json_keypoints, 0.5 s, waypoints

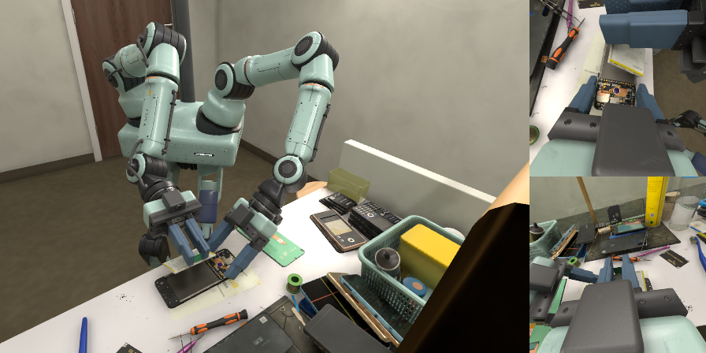R 541 191 87, 72 63 -27, 66 -75 0, 18. L 485 225 21, 49 -56 -67, -75 -66 0, 72. Camera 938 299 477, -87 0 -49, -5 100 8
{"right": {"points": [453.6, 114.5, 120.0, 528.0, 204.9, 87.5, 553.2, 176.2, 87.5]}, "left": {"points": [426.9, 292.1, 101.9, 450.4, 194.8, 21.2, 519.9, 255.6, 20.9]}}

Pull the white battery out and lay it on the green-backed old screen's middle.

{"right": {"points": [456.2, 115.9, 138.6, 530.4, 203.6, 100.2, 552.8, 178.1, 100.2]}, "left": {"points": [427.1, 291.5, 105.3, 443.0, 187.9, 24.4, 527.6, 261.9, 24.2]}}
